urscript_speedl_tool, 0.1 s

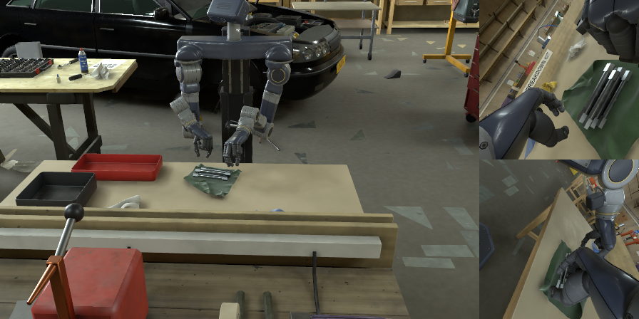R -171 865 1897, -8 97 -25, 96 0 -29, 15, tips 15 26 125, 15 68 125, 6 43 74, -10 40 66, -22 39 60. L -33 847 1767, 5 91 -42, 61 30 73, 27, tips 15 -26 124, 24 -68 125, 6 -68 125, -10 -41 66, -21 -39 60. Base. Camera 1744, 0 43 90, 100 1 0

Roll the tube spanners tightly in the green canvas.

speedl(in_tool([0.000, 0.000, 0.000, 0.00, 0.00, 0.00]), a=5) # right
rq_move(216) # right
set_thumb([0.000, 0.000, 0.000]) # right
set_index([0.000, 0.000, 0.000]) # right
set_middle([0.000, 0.000, 0.000]) # right
set_ring([0.000, 0.000, 0.000]) # right
set_little([0.000, 0.000, 0.000]) # right
speedl(in_tool([0.018, 0.043, -0.019, 0.15, -0.18, 0.33]), a=5) # left
rq_move(182) # left
set_thumb([0.000, 0.000, 0.000]) # left
set_index([0.000, 0.000, 0.000]) # left
set_middle([0.000, 0.000, 0.000]) # left
set_ring([0.000, 0.000, 0.000]) # left
set_little([0.000, 0.000, 0.000]) # left
set_base([0.000, 0.000, 0.00])
